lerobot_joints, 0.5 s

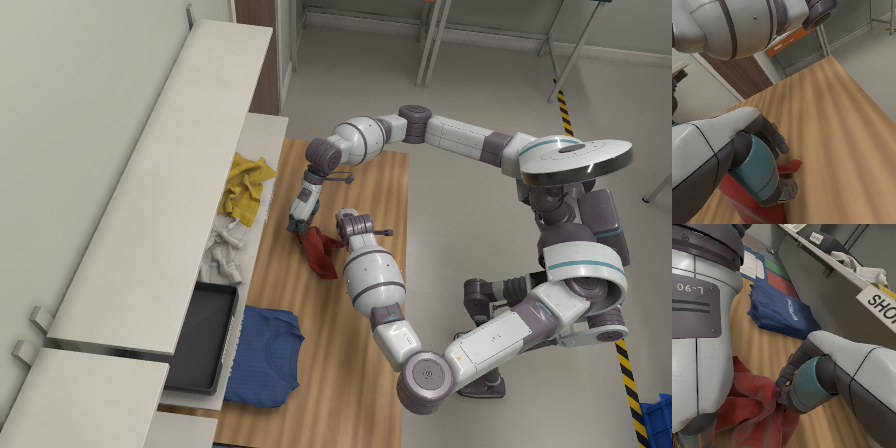R joints 108 33 -63 92 81 -71 -9, 823 -21 892, 1 0 -100, 48 88 0, 0, tips 22 51 152, 30 69 155, 6 67 153. L joints 124 41 -92 111 90 -50 -2, 681 -25 857, 1 -1 -100, -31 95 -1, 46, tips 22 -25 153, 30 -90 155, 6 -91 154. Torso joints 295. Base. Camera 713 890 2194, 1 -59 -81, -99 -10 7
{"right_j1.pos": 108.0, "right_j2.pos": 33.4, "right_j3.pos": -62.8, "right_j4.pos": 91.8, "right_j5.pos": 80.6, "right_j6.pos": -70.6, "right_j7.pos": -9.0, "right_grip.pos": 0, "right_thumb_x.pos": 22.1, "right_thumb_y.pos": 50.8, "right_thumb_z.pos": 152.0, "right_index_x.pos": 29.7, "right_index_y.pos": 69.2, "right_index_z.pos": 154.6, "right_middle_x.pos": 6.2, "right_middle_y.pos": 66.6, "right_middle_z.pos": 153.3, "left_j1.pos": 124.4, "left_j2.pos": 40.9, "left_j3.pos": -91.6, "left_j4.pos": 111.2, "left_j5.pos": 89.5, "left_j6.pos": -50.3, "left_j7.pos": -2.0, "left_grip.pos": 39, "left_thumb_x.pos": 21.6, "left_thumb_y.pos": -24.7, "left_thumb_z.pos": 152.9, "left_index_x.pos": 30.0, "left_index_y.pos": -90.4, "left_index_z.pos": 154.7, "left_middle_x.pos": 5.7, "left_middle_y.pos": -91.4, "left_middle_z.pos": 154.4, "t1.pos": 294.7, "forward.pos": 0.0, "left.pos": 0.0, "turn_left.pos": 0.0}

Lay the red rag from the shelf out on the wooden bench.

{"right_j1.pos": 108.1, "right_j2.pos": 33.3, "right_j3.pos": -62.7, "right_j4.pos": 91.5, "right_j5.pos": 81.0, "right_j6.pos": -70.7, "right_j7.pos": -9.8, "right_grip.pos": 0, "right_thumb_x.pos": 24.6, "right_thumb_y.pos": 70.7, "right_thumb_z.pos": 144.1, "right_index_x.pos": 29.1, "right_index_y.pos": 52.9, "right_index_z.pos": 147.7, "right_middle_x.pos": 5.9, "right_middle_y.pos": 61.4, "right_middle_z.pos": 151.1, "left_j1.pos": 123.1, "left_j2.pos": 38.3, "left_j3.pos": -92.5, "left_j4.pos": 107.7, "left_j5.pos": 91.5, "left_j6.pos": -50.4, "left_j7.pos": -7.4, "left_grip.pos": 37, "left_thumb_x.pos": 21.6, "left_thumb_y.pos": -25.8, "left_thumb_z.pos": 152.9, "left_index_x.pos": 29.5, "left_index_y.pos": -90.2, "left_index_z.pos": 154.7, "left_middle_x.pos": 5.7, "left_middle_y.pos": -90.3, "left_middle_z.pos": 154.4, "t1.pos": 294.5, "forward.pos": -0.1, "left.pos": 0.0, "turn_left.pos": 0.0}
